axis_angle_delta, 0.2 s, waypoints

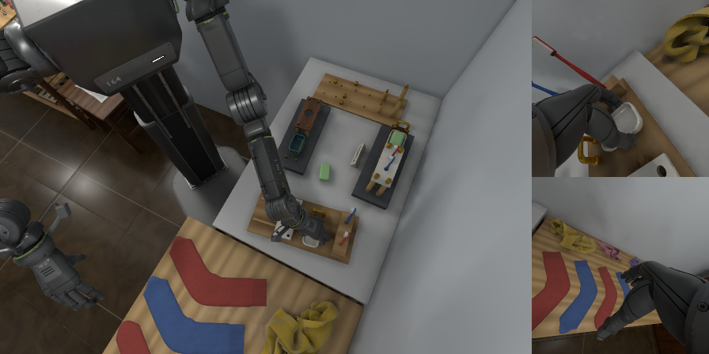R 470 -321 336, 0 0 -100, 100 0 0, 81, tips 13 -10 103, 18 89 104, 3 90 105, -11 90 102, -24 88 86. L 622 177 37, 1 0 -100, -79 -61 -1, 48, tips 13 -10 105, 20 -70 106, 6 -70 106, -8 -34 48, -18 -34 44. Base. Camera 748 12 978, -37 15 -92, 54 84 -8

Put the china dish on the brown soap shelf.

right position: 0.0 0.0 0.0; rotation: -0.65 -0.76 -0.01 0.1
left position: -2.5 1.6 5.6; rotation: -0.82 0.52 -0.23 0.5; gripper: 3.3; thumb: 0.0 -1.2 -0.1; index: 0.0 0.5 0.0; middle: 0.0 0.7 -0.1; ring: 0.0 0.0 -0.1; little: 0.0 0.0 0.0
base: 0.0 0.0 0.0
